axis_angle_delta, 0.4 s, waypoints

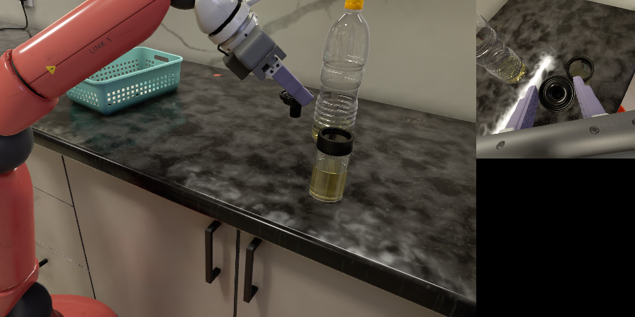R 553 -63 1011, 73 -7 -68, -10 -100 0, 50. Camera 312 -568 1209, 25 83 -50, 96 -27 3

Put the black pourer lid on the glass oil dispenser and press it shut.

position: 4.3 -4.8 -0.1; rotation: -0.02 -0.11 -0.99 6.0; gripper: 4.3
